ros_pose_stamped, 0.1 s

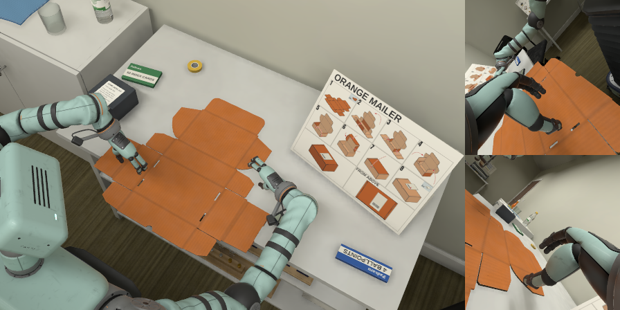R 638 -195 835, 27 58 -76, 32 69 64, 54, tips 13 6 105, 18 72 105, 3 72 105. L 449 108 889, 0 -2 -100, 0 100 -2, 54, tips 13 -6 105, 18 -72 106, 4 -73 105. Base. Camera 10 -496 1989, 47 29 -84, 52 -85 0
right_pose: {position: {x: 0.6382, y: -0.1952, z: 0.8345}, orientation: {x: 0.203, y: 0.917, z: 0.335, w: 0.074}}
right_gripper: {position: 0.0540}
right_thumb: {thumb_x: 0.0127, thumb_y: 0.0058, thumb_z: 0.1048}
right_index: {index_x: 0.0177, index_y: 0.0725, index_z: 0.1052}
right_middle: {middle_x: 0.0034, middle_y: 0.0722, middle_z: 0.1053}
left_pose: {position: {x: 0.4490, y: 0.1080, z: 0.8890}, orientation: {x: -0.001, y: 1.000, z: -0.010, w: 0.001}}
left_gripper: {position: 0.0539}
left_thumb: {thumb_x: 0.0126, thumb_y: -0.0059, thumb_z: 0.1045}
left_index: {index_x: 0.0177, index_y: -0.0724, index_z: 0.1056}
left_middle: {middle_x: 0.0035, middle_y: -0.0725, middle_z: 0.1052}
base: {forward: 0.0000, left: 0.0000, turn_left: 0.000}

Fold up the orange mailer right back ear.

right_pose: {position: {x: 0.6401, y: -0.1928, z: 0.8337}, orientation: {x: 0.203, y: 0.918, z: 0.333, w: 0.074}}
right_gripper: {position: 0.0544}
right_thumb: {thumb_x: 0.0126, thumb_y: 0.0061, thumb_z: 0.1048}
right_index: {index_x: 0.0177, index_y: 0.0727, index_z: 0.1057}
right_middle: {middle_x: 0.0034, middle_y: 0.0724, middle_z: 0.1054}
left_pose: {position: {x: 0.4510, y: 0.1107, z: 0.8877}, orientation: {x: -0.001, y: 1.000, z: -0.011, w: 0.000}}
left_gripper: {position: 0.0542}
left_thumb: {thumb_x: 0.0130, thumb_y: -0.0051, thumb_z: 0.1049}
left_index: {index_x: 0.0176, index_y: -0.0718, index_z: 0.1056}
left_middle: {middle_x: 0.0035, middle_y: -0.0721, middle_z: 0.1058}
base: {forward: 0.0003, left: 0.0003, turn_left: 0.000}
